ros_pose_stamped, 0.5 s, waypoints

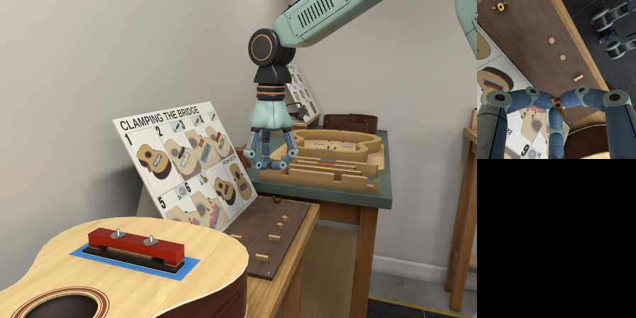R 432 -134 138, -1 -1 -100, -43 90 0, 9, tips 0 -12 132, 12 7 133, -10 5 132. Base. Camera 225 628 354, 33 -91 -24, -94 -35 2
pose: {position: {x: 0.4321, y: -0.1343, z: 0.1378}, orientation: {x: 0.221, y: -0.975, z: 0.002, w: 0.004}}
gripper: {position: 0.0086}
thumb: {thumb_x: 0.0000, thumb_y: -0.0116, thumb_z: 0.1321}
index: {index_x: 0.0121, index_y: 0.0067, index_z: 0.1326}
middle: {middle_x: -0.0104, middle_y: 0.0052, middle_z: 0.1322}
base: {forward: 0.0000, left: 0.0000, turn_left: 0.000}

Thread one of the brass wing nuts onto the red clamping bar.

pose: {position: {x: 0.4680, y: 0.0570, z: 0.1484}, orientation: {x: 0.192, y: -0.981, z: -0.001, w: 0.002}}
gripper: {position: 0.0000}
thumb: {thumb_x: 0.0000, thumb_y: -0.0102, thumb_z: 0.1314}
index: {index_x: 0.0062, index_y: 0.0047, index_z: 0.1295}
middle: {middle_x: -0.0054, middle_y: 0.0052, middle_z: 0.1292}
base: {forward: -0.0001, left: 0.0000, turn_left: 0.000}
